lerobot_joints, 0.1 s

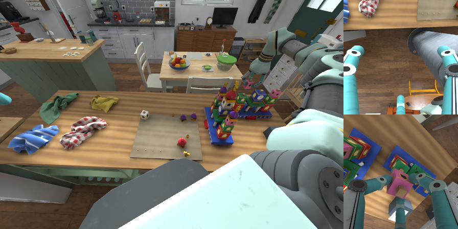R joints 113 75 -117 54 -118 100 -122, 426 -722 267, 8 -11 -99, -36 -93 8, 38, tips 0 -28 146, 24 12 149, -24 13 149. L joints 136 49 -94 104 -109 144 -86, 371 258 532, 0 0 -100, 0 -100 0, 142, tips 0 82 147, 71 -41 147, -71 -41 147. Torso joints 499. Base. Head -26 49. Camera 95 -36 671, 58 -28 -76, -44 -90 0
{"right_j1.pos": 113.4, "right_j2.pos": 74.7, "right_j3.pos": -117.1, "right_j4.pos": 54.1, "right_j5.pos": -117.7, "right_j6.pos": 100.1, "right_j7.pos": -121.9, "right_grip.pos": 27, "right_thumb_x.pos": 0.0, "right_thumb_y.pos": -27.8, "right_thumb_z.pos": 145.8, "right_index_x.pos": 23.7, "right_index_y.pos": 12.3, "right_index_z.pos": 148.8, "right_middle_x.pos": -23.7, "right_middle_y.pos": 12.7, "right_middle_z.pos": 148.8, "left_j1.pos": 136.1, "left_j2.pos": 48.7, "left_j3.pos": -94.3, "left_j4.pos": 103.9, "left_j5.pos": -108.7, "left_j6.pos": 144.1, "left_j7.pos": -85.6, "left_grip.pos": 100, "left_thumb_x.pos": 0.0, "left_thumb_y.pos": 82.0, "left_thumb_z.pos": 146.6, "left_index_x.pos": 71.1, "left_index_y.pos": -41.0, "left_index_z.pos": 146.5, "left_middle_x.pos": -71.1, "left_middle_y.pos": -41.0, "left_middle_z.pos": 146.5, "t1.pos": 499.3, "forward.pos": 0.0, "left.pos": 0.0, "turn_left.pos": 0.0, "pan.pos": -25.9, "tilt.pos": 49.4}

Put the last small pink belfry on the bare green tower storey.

{"right_j1.pos": 105.9, "right_j2.pos": 74.0, "right_j3.pos": -115.5, "right_j4.pos": 50.3, "right_j5.pos": -113.2, "right_j6.pos": 93.3, "right_j7.pos": -116.0, "right_grip.pos": 17, "right_thumb_x.pos": 0.0, "right_thumb_y.pos": -22.6, "right_thumb_z.pos": 144.0, "right_index_x.pos": 11.3, "right_index_y.pos": 7.7, "right_index_z.pos": 144.8, "right_middle_x.pos": -11.3, "right_middle_y.pos": 7.9, "right_middle_z.pos": 144.8, "left_j1.pos": 136.2, "left_j2.pos": 48.7, "left_j3.pos": -94.3, "left_j4.pos": 103.9, "left_j5.pos": -108.7, "left_j6.pos": 144.1, "left_j7.pos": -85.6, "left_grip.pos": 100, "left_thumb_x.pos": 0.0, "left_thumb_y.pos": 82.0, "left_thumb_z.pos": 146.6, "left_index_x.pos": 71.1, "left_index_y.pos": -41.1, "left_index_z.pos": 146.5, "left_middle_x.pos": -71.1, "left_middle_y.pos": -41.0, "left_middle_z.pos": 146.5, "t1.pos": 499.3, "forward.pos": 0.0, "left.pos": 0.0, "turn_left.pos": 0.0, "pan.pos": -25.8, "tilt.pos": 49.4}
